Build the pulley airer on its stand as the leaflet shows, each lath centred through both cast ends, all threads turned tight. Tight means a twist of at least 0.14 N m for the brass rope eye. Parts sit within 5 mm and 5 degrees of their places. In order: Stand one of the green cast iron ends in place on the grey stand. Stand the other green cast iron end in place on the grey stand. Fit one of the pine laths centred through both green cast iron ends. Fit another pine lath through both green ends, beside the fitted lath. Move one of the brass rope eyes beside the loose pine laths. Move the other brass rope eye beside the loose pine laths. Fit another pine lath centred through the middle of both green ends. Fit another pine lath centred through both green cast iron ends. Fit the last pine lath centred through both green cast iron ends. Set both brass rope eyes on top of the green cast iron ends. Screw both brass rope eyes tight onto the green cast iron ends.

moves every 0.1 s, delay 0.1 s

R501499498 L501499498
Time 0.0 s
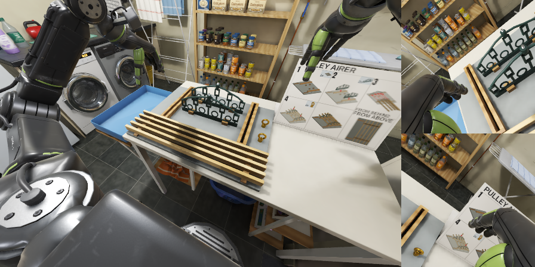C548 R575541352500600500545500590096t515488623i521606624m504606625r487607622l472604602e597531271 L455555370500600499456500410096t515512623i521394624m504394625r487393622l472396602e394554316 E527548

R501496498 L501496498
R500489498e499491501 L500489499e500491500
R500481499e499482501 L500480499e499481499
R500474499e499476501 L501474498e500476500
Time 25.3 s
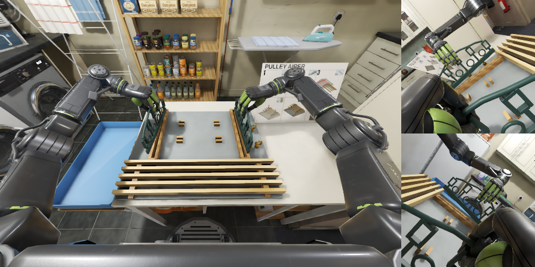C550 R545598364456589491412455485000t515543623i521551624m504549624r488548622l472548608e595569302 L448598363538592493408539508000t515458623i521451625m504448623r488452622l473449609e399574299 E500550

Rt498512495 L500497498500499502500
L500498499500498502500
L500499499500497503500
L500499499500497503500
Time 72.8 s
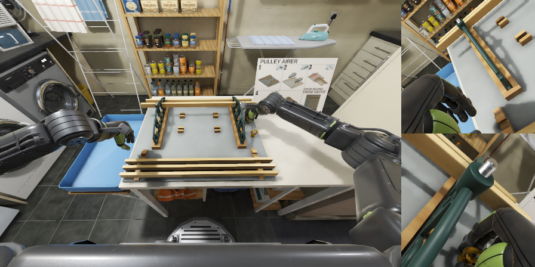C550 R563630384500600501497499600011t516533624i522558626m504559626r487552622l473554609e605572295 L429607328500600496502496400019t515470624i521436626m504436625r487436622l472434610e368562259 E500550

R501490499e501493502
R501482499t500511497i499492498m501494498
R500476498t500510497i499493498
R499475497t500509498i499494498
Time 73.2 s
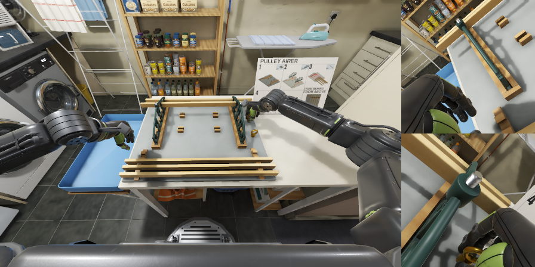C550 R563623384500600501497499600011t515533624i522557626m504559626r487552622l473554609e606568295 L429606328500600496502496400019t515470624i521436626m504436625r487436622l472434610e368562259 E500550

R500477494500499500500
R500475487500494500500t500511497 L500499499
R500474479500488500500t501513496i499494498
R500479469499480501500t501515495i499493497
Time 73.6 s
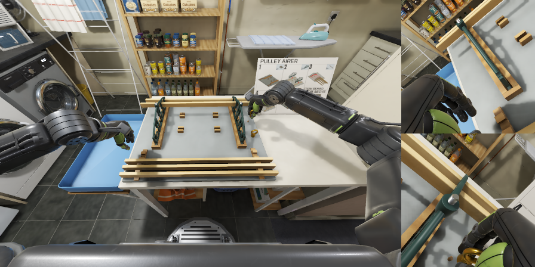C550 R563613379500600501488499599011t515532624i521557626m504559626r487552622l473554609e611564291 L429606328500600496502496400019t515470624i521436626m504436625r487436622l472434610e368562259 E500550

R500487461499474501500m500494497
R500493457500470500500t501514496
R500495457500468500500t501513496m500493497e520494472
R500495457499468501500e517494474
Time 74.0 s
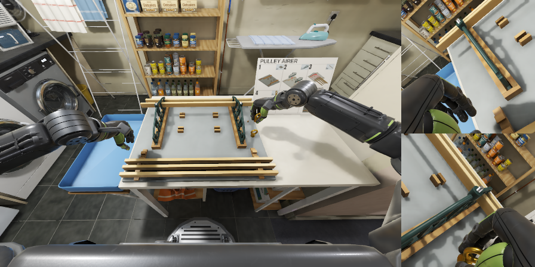C550 R563610362501600501449499586011t515533624i521558625m504559626r487552622l473554609e620562280 L429606328500600496502496400019t515470624i521436626m504436625r487436622l472434610e367562259 E500550

R499496457499467501500e513496478
R497497457499467500500
R493496458500467500500
R482497462499468501500
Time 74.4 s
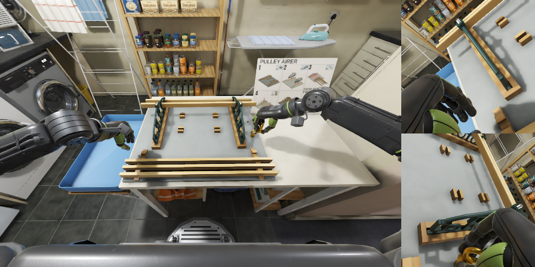C550 R562609344501600501415500553011t515533624i521557625m503559626r487552622l473554609e625561271 L429607328500600496502496400019t515470624i521436626m504436625r487436622l472434610e368562259 E500550

R469499467499468501500
R454501474499469500500
R444502479499472500500e479507535
R438502485499479500500e474507539
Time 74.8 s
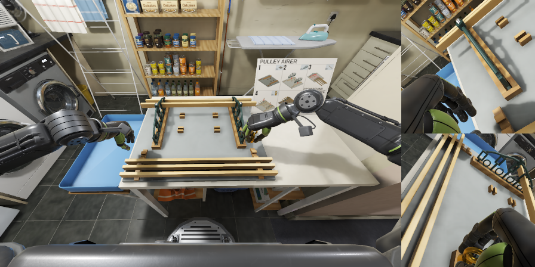C550 R544609333500600501401500511011t515533624i521557625m503559626r487552622l473554609e620564279 L429606328500600496502496400019t515470624i521436626m504436625r487436622l472434610e367562259 E500550

R437502490500487500500e469507540
R436502494500494500500e465507539
R436501496500498501500e462505537
R436501498e458504535
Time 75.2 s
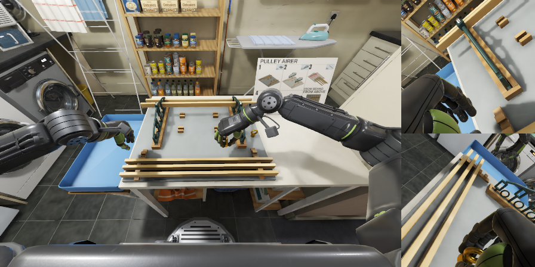C550 R517610330500600500400500498011t515533624i521557625m503559626r487552622l473554609e606566296 L429606328500600497502497400019t515470624i521436626m504436625r487436622l472434610e368562259 E500550

R437502498e454503533
R438502498
R442504498t500513496m501493497
R452511499
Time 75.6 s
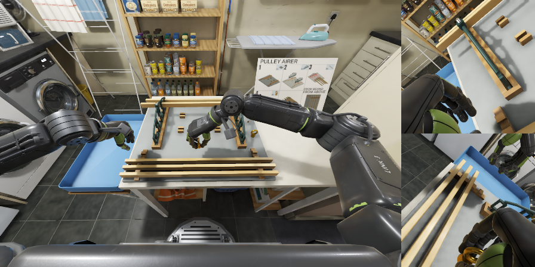C550 R490612329500600500400500498011t515533624i521557625m503559626r487552622l473554609e586568309 L429606328500600496502496400019t515470624i521436626m504436625r487436622l472434610e368562259 E500550

R465518499
R480523499
R490525499
R495521499
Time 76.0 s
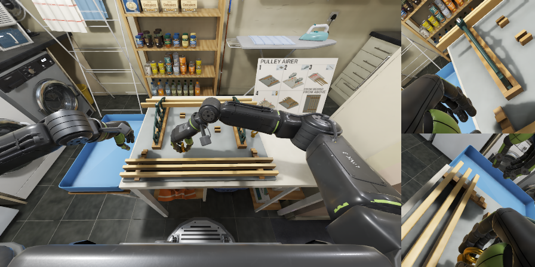C550 R479621329500600500400500498011t515533624i521557625m504559626r487552622l473554609e576573311 L430606328500600496502496400019t515470624i521436626m504436625r487436622l472434610e368562259 E500550

R497514499e495505500
R499506499
hold
hold
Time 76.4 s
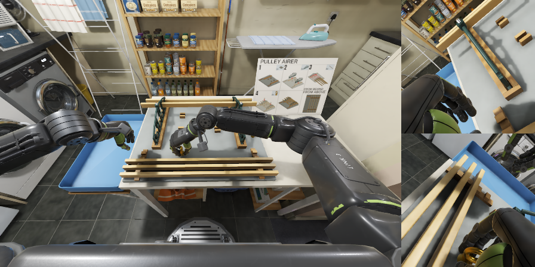C550 R478625329499600500400499498011t515533624i521557625m504559626r487552622l473554609e575575311 L430606328500600497502497400019t515470624i521436626m504436625r487436622l472434610e368562259 E500550

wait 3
R502499499
hold
hold
R501499499
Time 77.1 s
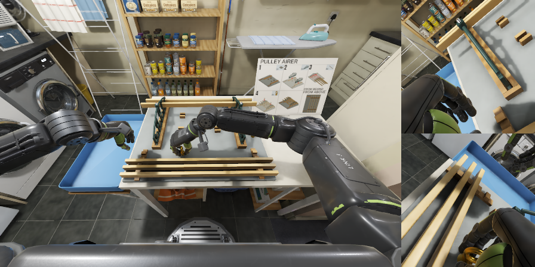C550 R478625329499600500400499498011t515533624i521557625m504559626r487552622l473554609e575575311 L430606328500600496502496400019t515470624i521436626m504436625r487436622l472434610e368562259 E500550

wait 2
R501501499
R501504498501500501500
R501507498
R501507497501500502500
R500506497502500502500
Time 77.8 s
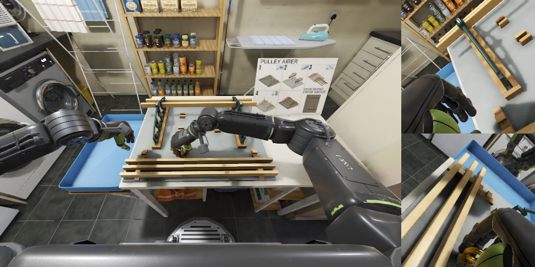C550 R478628329498600501400498498011t515533624i521557625m504559626r487552622l473554609e576577310 L429606328500600496502496400019t515470624i521436626m504436625r487436622l472434610e368562259 E500550

R501505498t499510497i500495498m501494497
R501503499t500503499i500498499m500498499
Rt500499500i500501500m500501500r500501500l500501500
R501500499t500497500i500503500m500503500r500504500l500504500
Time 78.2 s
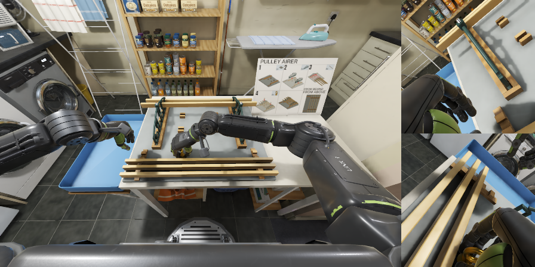C550 R478630329497600502400497498012t515533624i521558625m504560626r487552622l473554609e576578310 L429606328500600497502497400019t515470624i521436626m504436625r487436622l472434610e368562259 E500550

Rt500495500i500505500m500505500r500506500l500506500
Rt500488500i500513500m500509499r500519501l500513500
R501500499t500487500i500510500m500510499r500516500
Rt500488501m500506500l500509500
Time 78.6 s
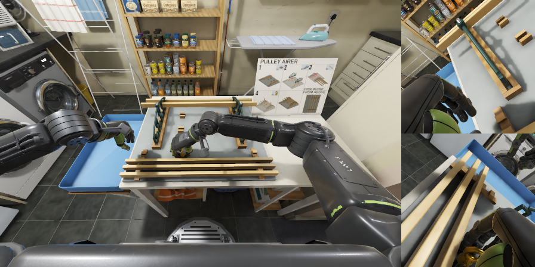C550 R478630329497600502400497498026t515527624i521567626m504567626r487564622l473564609e576578310 L429607328500600496502496400019t515470624i521436626m504436625r487436622l472434610e368562259 E500550

Rt500491500i500501500m500502500l500507500
hold
Rm500499500
Rt500498501
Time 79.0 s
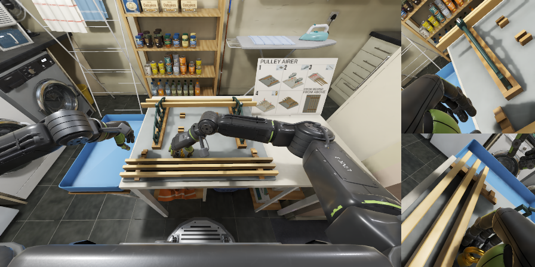C550 R478630329497600502400497498038t515518624i521571626m504571625r487571622l473572609e576578310 L430606328500600496502496400019t515470624i521436626m504436625r487436622l472434610e368562259 E500550

Rt500499501
Rt500503501
R501498499t500503500i500498500m500499500
R501487499500500501500t501509499i500495499m500498499
R501474499t501514497i499493498m500496498
R501467499t500502500i500502500m500501500
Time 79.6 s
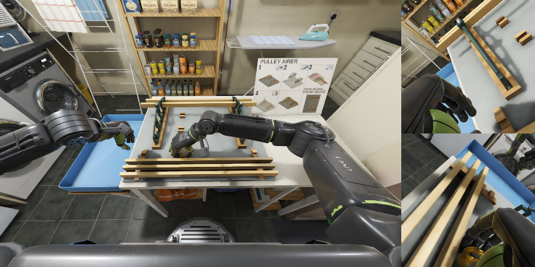C550 R478626329497600502400497498030t516524624i521567625m504569625r487571622l473573609e577575310 L430607328500600496502496400019t515470624i521436626m504436625r487436622l472434610e368562259 E500550

R502468499
R510478500500504500500
R521490500500508500500e520491495
R538494500499515500500e535490488
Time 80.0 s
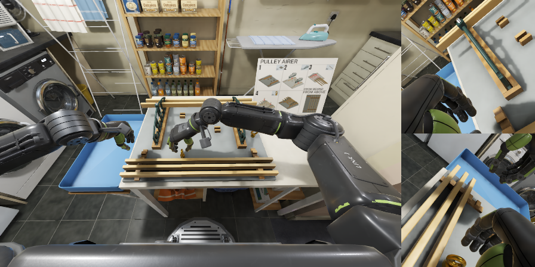C550 R481616329497600503400497502031t515524624i521570625m504570625r487571622l473573609e582570310 L430607328500600496502496400019t515470624i521436626m504436625r487436622l472434610e368562259 E500550

R552492501499521500500e548492479
R561491501499524499500e552493472
R564491500499526499500e552491466
R564491501499526499500
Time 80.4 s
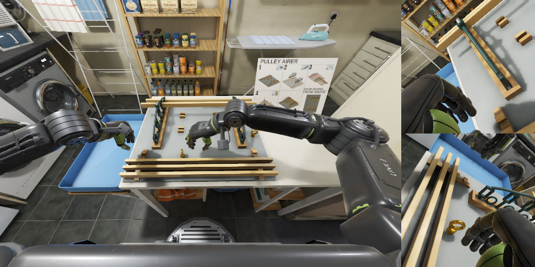C550 R503613329498600502406497533032t515524624i521570625m504570625r487571622l473573609e603567298 L429606328500600496502496400019t515470624i521436626m504436625r487436622l472434610e368562259 E500550

R564491502499526499500
R564492502499526499500
R564491504499527499500
R563493508499528499500
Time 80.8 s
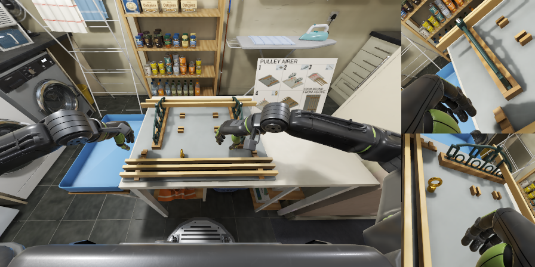C550 R527610330499600502422498563032t515524624i521570625m504570625r487571622l473573609e617564284 L429606328500600496502496400019t515470624i521436626m504436625r487436622l472434610e368562259 E500550

R561494514499529500500
R555496522500530500500
R548498531500530499500
R533502541500528499500e495499512
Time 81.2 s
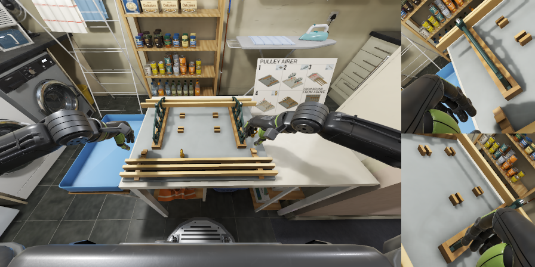C550 R555607339499600501461499592032t515524624i521570625m504570625r487571622l473573609e626561269 L429606328500600497502497400019t515470624i521436626m504436625r487436622l472434610e368562260 E500550

R520505548500526499500
R509510543500521499500
R503515532501514499500
R500515517501507499500
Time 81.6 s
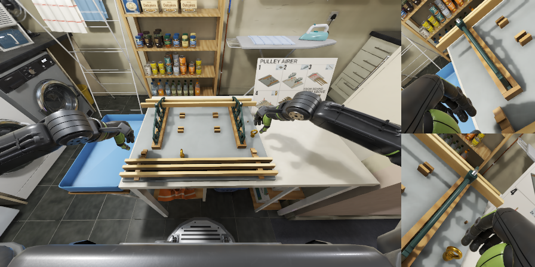C550 R564611356500600500495500600032t515524624i521570625m504570625r487571622l473573609e620563279 L429606328500600496502496400019t515470624i521436626m504436625r487436622l472434610e368562259 E500550

R499512505
hold
R499501499
hold
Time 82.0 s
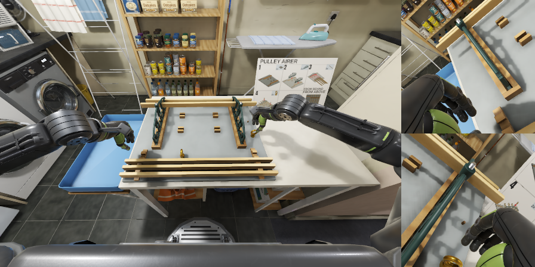C550 R564615359500600501499499600032t515524624i521570625m504570625r487571622l473573609e619564280 L429606328500600497502497400019t515470624i521436626m504436625r487436622l472434610e368562259 E500550

hold
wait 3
R499499499
hold
hold
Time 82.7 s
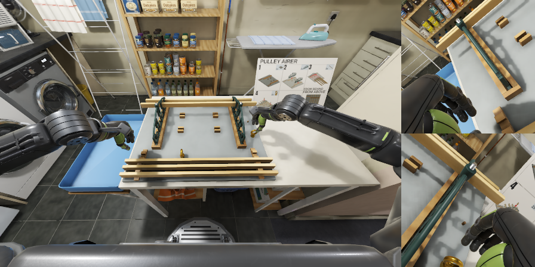C550 R563615360500600501499499600032t515524624i521570625m504570625r487571622l473573609e619564280 L429606328500600496502496400019t515470624i521436626m504436625r487436622l472434610e368562259 E500550

hold
R500505499
R500512498500500501500
R500520498500499501500
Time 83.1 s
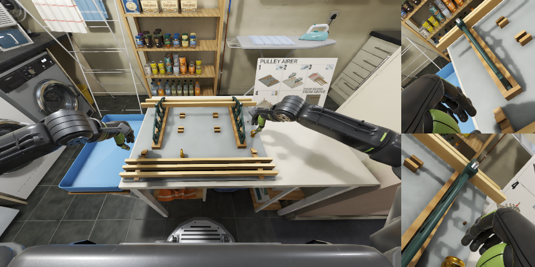C550 R563618359500600501498499600032t515524624i521570625m504570625r487571622l473573609e619566280 L429606328500600496502496400019t515470624i521436626m504436625r487436622l472434610e368562259 E500550

R501524499
R501523499500499500500
R501519499
R500513499
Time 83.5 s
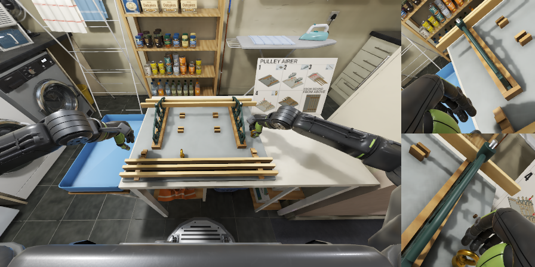C550 R563627359499600501497499600032t515524624i521570625m504570625r487571622l473573609e618569280 L429606328500600496502496400019t515470624i521436626m504436625r487436622l472434610e368562259 E500550

R500508498t500504500i500495500m500495500r500495500l500495500
R500503499500500500500
Rt500504500i500495500m500495500r500495500l500495500
Rt500504500i500495500m500495500r500495500l500495500
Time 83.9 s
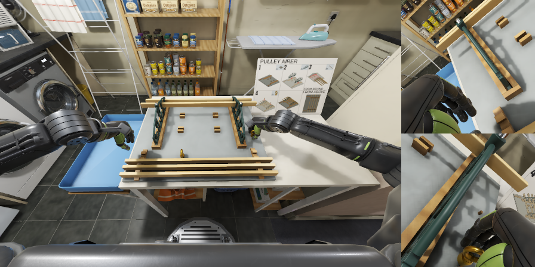C550 R563630360499600501497499600024t515527624i521566625m504566625r487566622l473568609e618570280 L429606328500600497502497400019t515470624i521436626m504436625r487436622l472434610e368562259 E500550

Ri500495500m500495500r500495500l500495500
Rt500504500i500494500m500495500r500495500l500495500
Rt500504500i500494500m500495500r500494500l500495500
Ri500494500m500495500r500495500l500495500
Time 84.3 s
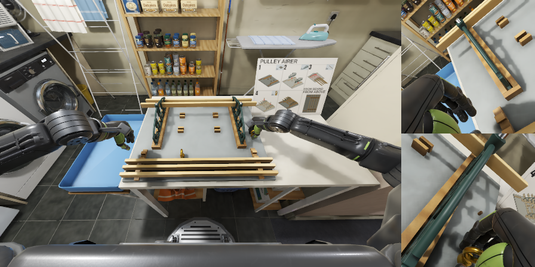C550 R563630360499600501497499600016t515531624i521562626m504561626r487561622l473562609e618570280 L429606328500600496502496400019t515470624i521436626m504436625r487436622l472434610e368562259 E500550

Rt500499500i500493500m500500499r500494500l500495500
Rr500494500l500495500
Rt500507498i499497498m500497499l500496500
R501501498t501513496i499495497m500495499
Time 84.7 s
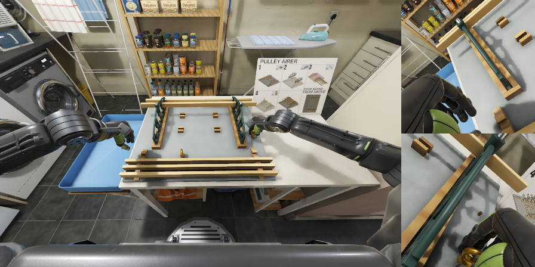C550 R563630360499600501497499600013t515530624i521557626m504560625r487553622l473556609e618570280 L429606328500600496502496400019t515470624i521436626m504436625r487436622l472434610e368562259 E500550

Rt501516495i499492496m500494498
Rt501514496
Rt500512497m501494498
hold
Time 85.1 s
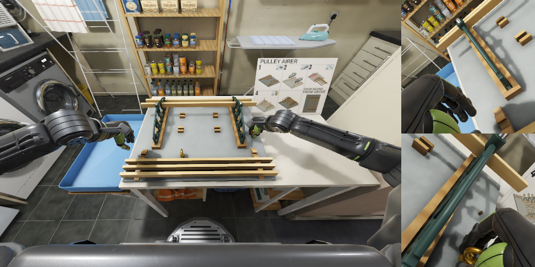C550 R563630359499600501497499600010t516534624i521557625m503560625r487552622l473555609e618570280 L429606328500600496502496400019t515470624i521436626m504436625r487436622l472434610e368562259 E500550

hold
hold
R501499499
R501495499
R501490499m500493497
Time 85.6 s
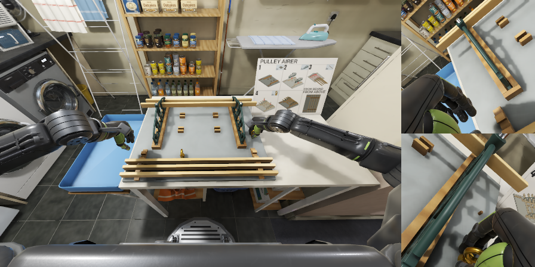C550 R563629359499600500497500600010t516534624i521557625m504560626r487552622l473555609e618570280 L429606328500600496502496400019t515470624i521436626m504436625r487436622l472434610e368562259 E500550

R501482499t500512496m501491496r500499500l500499500e502489501
R501476499t499509497i499493498e502488501
R500475497t499507498i500495499m501492497
R499477494500498500500t499509498
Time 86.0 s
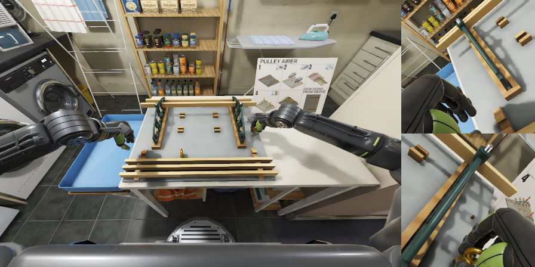C550 R563621359500600501497499600010t515533624i521555625m504559626r487551622l473554609e619566280 L429606328500600497502497400019t515470624i521436626m504436625r487436622l472434610e368562259 E500550

R499474489500494500500t500511497
R499473483500488500500t500513496
R499478476500479500500t500514496i499495498m500492496
R499486472500472500500
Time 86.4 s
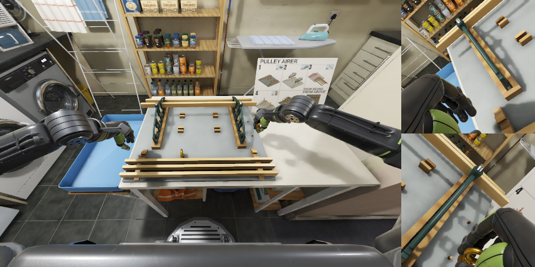C550 R563611352500600501479499598009t515533624i522555625m504560626r487551622l473554609e623562274 L429606328500600496502496400019t515470624i521436626m504436625r487436622l472434610e368562259 E500550

R499490470500469500500t500513496m501491496
R497492471500468501500
R491495475500467501500
R485497479500466500500
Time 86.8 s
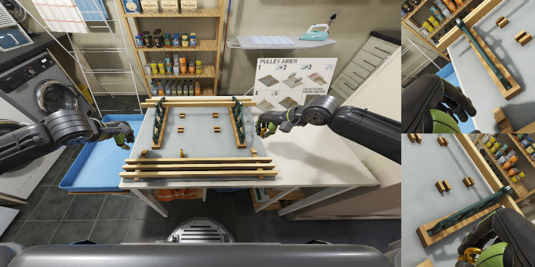C550 R561609341500600501437499578009t516534624i521555625m504560626r487551622l473554609e627559265 L429606328500600497502497400019t515470624i521436626m504436625r487436622l472434610e367562259 E500550

R477499483499466500500
R472500487499467501500e492503519
R469501488500467501500e488503525
R468500489500468500500
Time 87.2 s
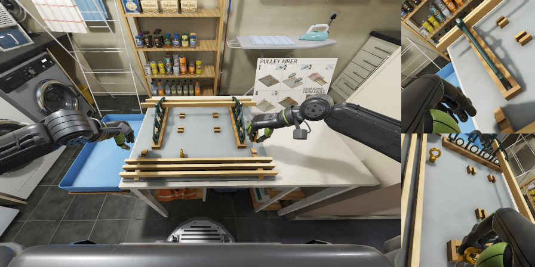C550 R550609334499600500408499539009t516534624i521555625m504560626r487551622l473554609e624561272 L429606328500600496502496400019t515470624i521436626m504436625r487436622l472434610e368562259 E500550

R465501489500470500500i499496499m501490495
R462502490500474500500
R455504493500482500500
R449507495500490500500
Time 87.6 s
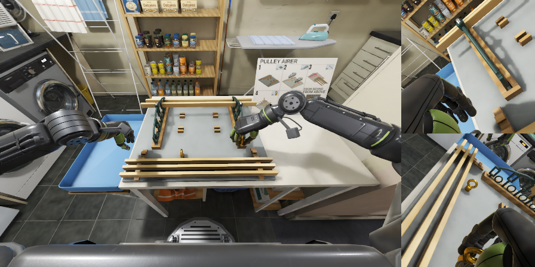C550 R533610331500600500400500502009t516534624i521555626m504560626r487551622l473554609e615564286 L429606328500600496502496400019t515470624i521436626m504436625r487436622l472434610e368562259 E500550

R454513497e474507528
R464519498
R477525498
R487527498
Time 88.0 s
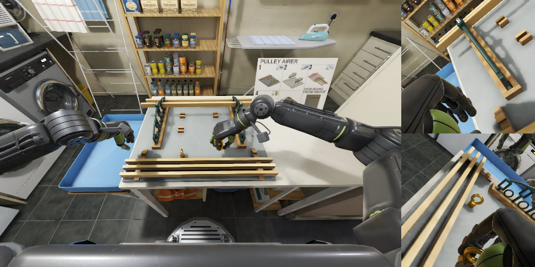C550 R518618330500600500400500499009t516534624i521555626m504560626r487551622l473554609e606568295 L429606328500600496502496400019t515470624i521436626m504436625r487436622l472434610e368562259 E500550

R494521499
R497514499
R499507499
hold
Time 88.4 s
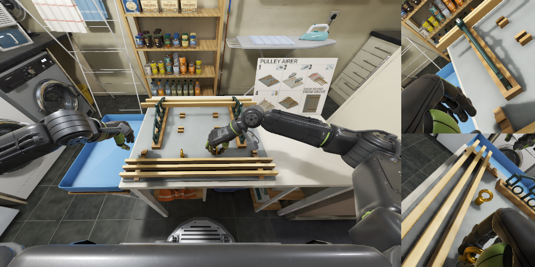C550 R515625330500600500400500499009t516534624i521555626m504560626r487551622l473554609e604572295 L429606328500600496502496400019t515470624i521436626m504436625r487436622l472434610e368562259 E500550

hold
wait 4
R502498500
hold
R501499499
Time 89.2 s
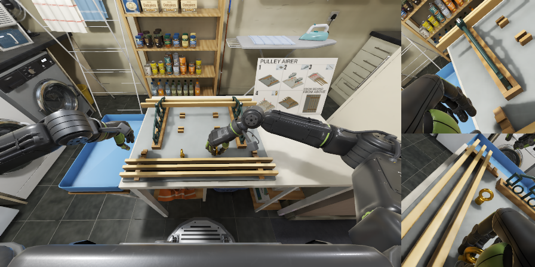C550 R516625330500600500400500499009t516534624i521555626m504560626r487551622l473554609e605572295 L429606328500600496502496400019t515470624i521436626m504436625r487436622l472434610e368562259 E500550

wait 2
R500501499500500501500
R501504498
R501506497501500502500
R501508496501500502500
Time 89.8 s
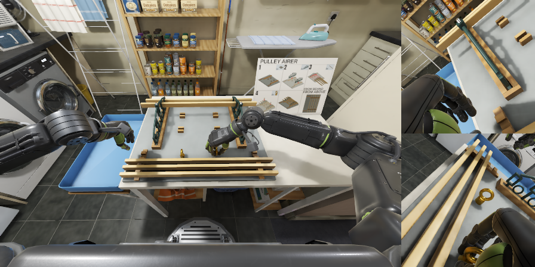C550 R516627330499600500400499499009t516534624i521555626m504560626r487551622l473554609e605573294 L429606328500600496502496400019t515470624i521436626m504436625r487436622l472434610e368562259 E500550

R501507496501500502500
R501505497500500502500t499509497i500497498m500492496
Rt500503499i500499500m500497499
R500500499t500499500i500501500m500501500r500501500l500501500
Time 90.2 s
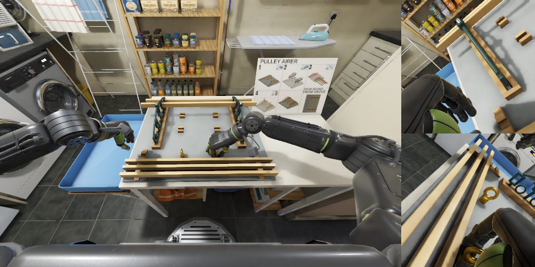C550 R515630329495600501400495499009t515533624i521555625m504560626r487551622l473554609e606575293 L429606328500600496502496400019t515470624i521436626m504436625r487436622l472434610e368562259 E500550

Rt500497500i500503500m501503500r500504500l500504500
Rt500495500i500505500m501505500r500506500l500506500
Rt500488500i500516500m500511499r500519501l499513500
Rt500486500r500516500l500514500
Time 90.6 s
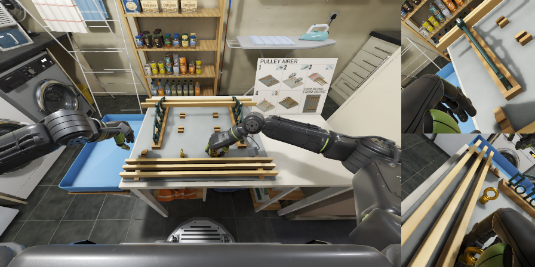C550 R515630329495600501400495499016t515531624i521560626m505564626r487556622l473558609e606575293 L429606328500600496502496400019t515470624i521436626m504436625r487436622l472434610e368562259 E500550

Rt500486500i500509499m499505499l500511500
Rt499490500i500501500l500507500
Rm500499500l500503500
Rm500499500
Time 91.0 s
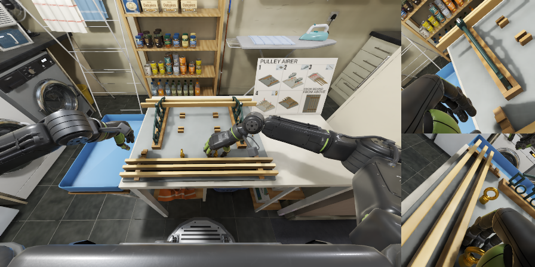C550 R515630329496600501400496499038t515518624i521571625m504571625r487570622l472572609e606575293 L429606328500600496502496400019t515470624i521436626m504436625r487436622l472434610e368562259 E500550

Rt500498501
Rt500499501
Rt500500501
R501499500t500501501
R501488500
R501474499t499502501
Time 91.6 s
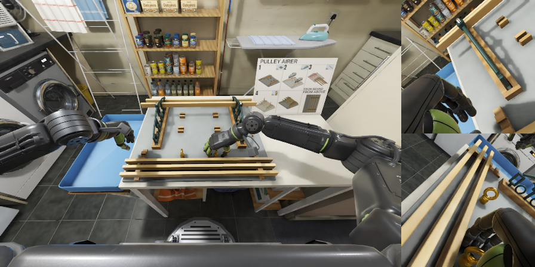C550 R515629329496600500400496499037t515518625i521570626m504571625r487571622l472573609e606574293 L429606328500600496502496400019t515470624i521436626m504436625r487436622l472434610e368562259 E500550

R501467499t500504500e504483502
R501469499t500508499i500494499m500496500r500495500l500495500
R501479498500503500500t500509499i500494500
R503491498500507500500m500496500r500495500l500495500
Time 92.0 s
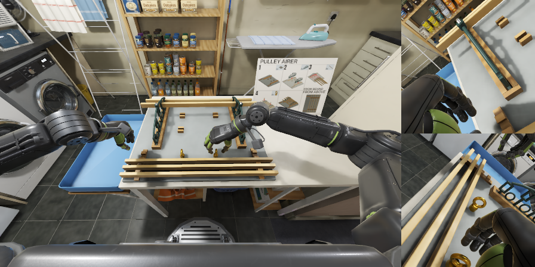C550 R516617329496600501400496499029t515524625i521567625m504569625r487568622l472570609e607569294 L429606328500600497502497400019t515470624i521436626m504436625r487436622l472434610e368562259 E500550

R505497497500514500500t500505500i500497500m500496500r500497500l500497500
R507497496499519500500t500502499m500499500
R508496496499522499500t501507498i500496499m500498500
R509496495499524499500t500501500i500499500m501500500
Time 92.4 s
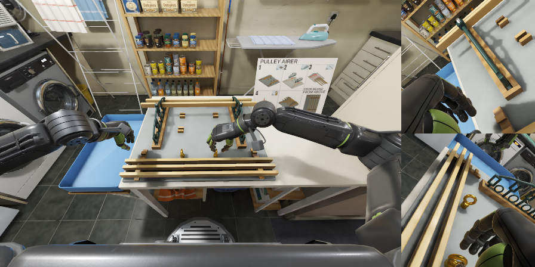C550 R518615328496600501402496522019t515530624i521563625m504565625r487564622l472566609e611567290 L429606328500600496502496400019t515470624i521436626m504436625r487436622l472434610e368562259 E500550

R509496495499525499500t500505499i500497499m500498499
R508496495499525500500t500509498i499495499m500497499
R508496496499525500500t500499500i499500500m499500500
R509496496499526499500t500501500i499500500m500499500 L502499499
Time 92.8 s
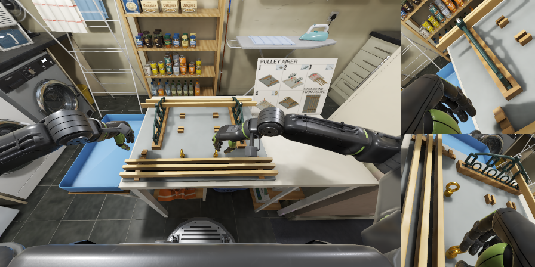C550 R521614326497600501417497555008t516537622i521559624m504563624r487564622l472566609e615566286 L429606328500600496502496400019t515470624i521436626m504436625r487436622l472434610e368562259 E500550

R508497495499525499500t499493502i501505501m500501501 L507500498
R508496495499525499500 L514501497
R508496496499525499500e496500505 L526503495
R508496496499525499500 L536504492
